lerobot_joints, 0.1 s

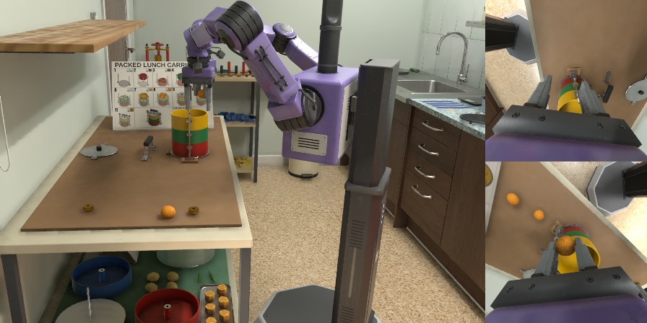R joints 123 16 74 80 86 111 125, 507 -25 215, 0 0 -100, -98 20 0, 35. L joints 162 36 39 115 -13 -91 1, 411 170 215, 1 -1 -100, 95 30 1, 54. Torso joints 656. Base. Camera -304 1433 536, 38 -86 -33, -91 -41 2
{"right_j1.pos": 123.3, "right_j2.pos": 16.2, "right_j3.pos": 74.2, "right_j4.pos": 79.6, "right_j5.pos": 86.3, "right_j6.pos": 110.7, "right_j7.pos": 124.8, "right_grip.pos": 37, "left_j1.pos": 161.8, "left_j2.pos": 35.8, "left_j3.pos": 39.1, "left_j4.pos": 115.0, "left_j5.pos": -13.3, "left_j6.pos": -90.8, "left_j7.pos": 1.5, "left_grip.pos": 58, "t1.pos": 656.4, "forward.pos": 0.0, "left.pos": 0.0, "turn_left.pos": 0.0}

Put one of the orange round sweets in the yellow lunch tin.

{"right_j1.pos": 120.1, "right_j2.pos": 8.7, "right_j3.pos": 75.8, "right_j4.pos": 75.2, "right_j5.pos": 86.5, "right_j6.pos": 108.3, "right_j7.pos": 132.9, "right_grip.pos": 37, "left_j1.pos": 159.3, "left_j2.pos": 56.0, "left_j3.pos": 40.6, "left_j4.pos": 123.4, "left_j5.pos": -23.7, "left_j6.pos": -102.2, "left_j7.pos": 2.9, "left_grip.pos": 58, "t1.pos": 656.3, "forward.pos": -0.1, "left.pos": 0.0, "turn_left.pos": 0.0}
